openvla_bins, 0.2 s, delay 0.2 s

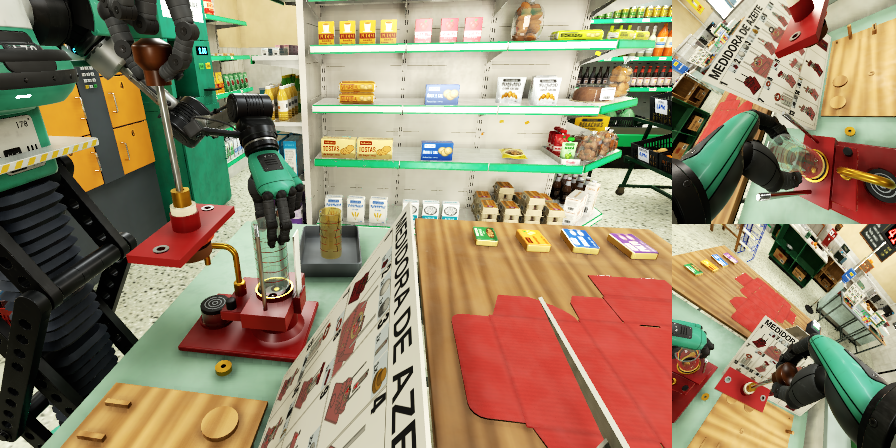R -178 -157 370, 1 91 41, 99 5 -15, 19, tips 15 29 124, 23 62 125, 6 63 125, -10 43 56, -22 42 51. L -113 15 645, -1 91 40, -50 -35 79, 50, tips 16 -8 125, 24 -74 126, 6 -74 125, -10 -43 56, -22 -42 51. Camera 1255, -1 -91 -41

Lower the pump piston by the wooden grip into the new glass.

128 128 128 128 128 128 9 128 128 128 128 128 128 128 128 128 128 128 128 128 128 128 128 132 130 128 128 128 94 128 128 128 128 128 128 128 128 128 128 128 128 128 128 128
